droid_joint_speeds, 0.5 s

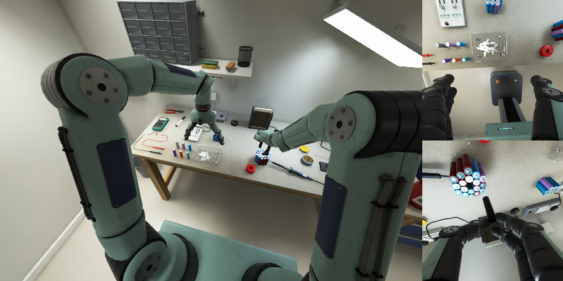R joints -42 37 -40 117 -24 -14 -35, 706 -122 177, 70 14 -70, 11 95 30, 6, tips 0 -17 177, 15 15 179, -15 8 177. L joints -20 22 -8 100 -40 75 90, 550 185 255, 0 0 -100, 0 -100 0, 152, tips 0 92 177, 15 -91 178, -15 -91 178. Torso joints 542. Camera 48 20 780, 68 17 -72, 25 -97 0

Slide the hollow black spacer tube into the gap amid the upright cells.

[0.05, -0.01, -0.06, 0.14, 0.10, -0.19, -0.05, 1.00, 0.000, 0.000, 0.000, 0.000, 0.000, 0.000, 0.000, 0.000, 0.000, 0.00, 0.00, 0.00, 0.00, 0.00, 0.00, 0.00, 0.00, 0.000, 0.000, 0.000, 0.000, 0.000, 0.000, 0.000, 0.000, 0.000, -0.001]
